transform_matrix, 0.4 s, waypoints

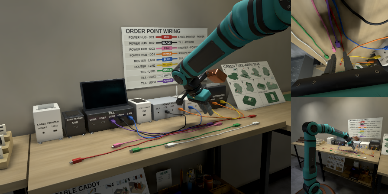R 715 -162 66, 9 -56 -82, 99 15 0, 22. Camera -97 413 330, 93 -32 -19, -34 -94 -5
matrix: -0.126 0.988 0.086 0.715 0.812 0.153 -0.563 -0.162 -0.570 -0.002 -0.822 0.066; gripper: 0.022

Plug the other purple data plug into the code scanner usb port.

matrix: -0.127 0.988 0.086 0.717 0.812 0.153 -0.563 -0.167 -0.570 -0.002 -0.822 0.037
